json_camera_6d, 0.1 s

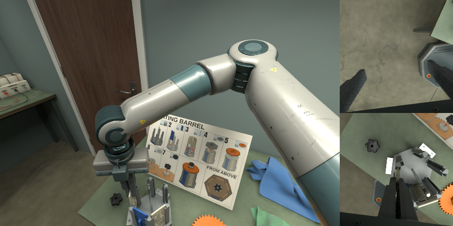R -121 244 451, 0 84 54, 100 -4 7, 4. L -544 92 317, 0 84 54, 100 -4 7, 128. Base. Camera 623, 0 -84 -54
{"right": {"position": [-0.121, 0.244, 0.451], "rotation": [-0.085, -0.538, 0.838, 0.996, -0.044, 0.073], "gripper": 0.004}, "left": {"position": [-0.544, 0.092, 0.317], "rotation": [-0.079, -0.539, 0.838, 0.997, -0.042, 0.067], "gripper": 0.128}, "base": [0.000, 0.000, 0.000]}

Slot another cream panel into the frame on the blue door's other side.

{"right": {"position": [-0.121, 0.272, 0.469], "rotation": [-0.086, -0.540, 0.837, 0.996, -0.043, 0.074], "gripper": 0.000}, "left": {"position": [-0.544, 0.092, 0.316], "rotation": [-0.079, -0.539, 0.838, 0.997, -0.041, 0.067], "gripper": 0.128}, "base": [0.000, 0.000, 0.000]}
